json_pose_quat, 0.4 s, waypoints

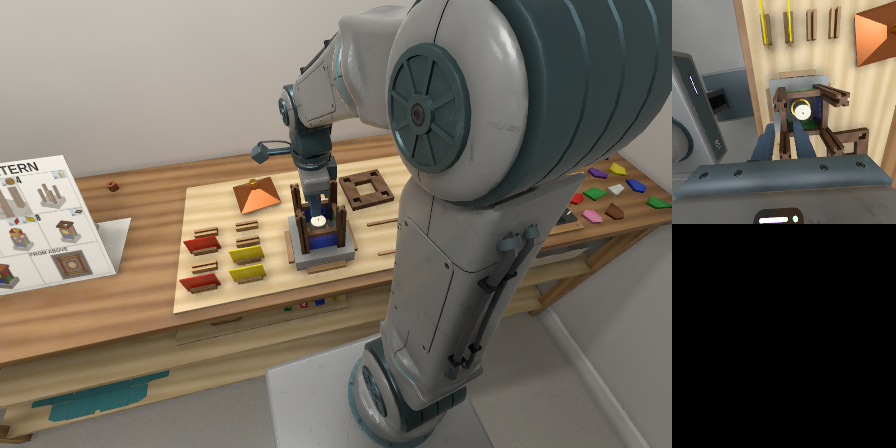R 415 50 211, 0 1 -100, 100 -6 0, 26. Camera -5 128 682, 60 -18 -78, -29 -96 0
{"arm": {"position": [0.415, 0.050, 0.211], "rotation": [0.003, -0.729, -0.684, -0.004], "gripper": 0.026}}

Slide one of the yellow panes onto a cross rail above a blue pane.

{"arm": {"position": [0.435, 0.141, 0.216], "rotation": [0.019, -0.729, -0.684, -0.018], "gripper": 0.022}}
